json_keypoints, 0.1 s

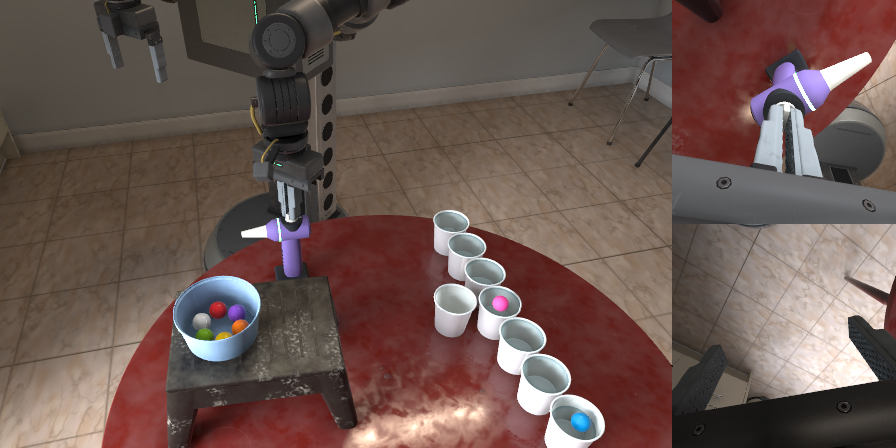R 453 40 298, 0 0 -100, 0 100 0, 110. L 520 438 159, 0 0 -100, -2 -100 0, 5. Camera 1097 883 734, -65 -40 -64, -52 85 0
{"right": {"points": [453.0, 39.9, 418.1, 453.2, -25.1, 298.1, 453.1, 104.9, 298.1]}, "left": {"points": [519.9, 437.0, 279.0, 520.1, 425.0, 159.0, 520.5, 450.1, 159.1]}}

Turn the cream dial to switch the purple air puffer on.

{"right": {"points": [455.1, 41.2, 417.8, 455.2, -23.9, 297.9, 455.1, 106.1, 297.8]}, "left": {"points": [521.2, 437.8, 267.9, 525.6, 428.8, 147.9, 515.6, 446.6, 147.9]}}
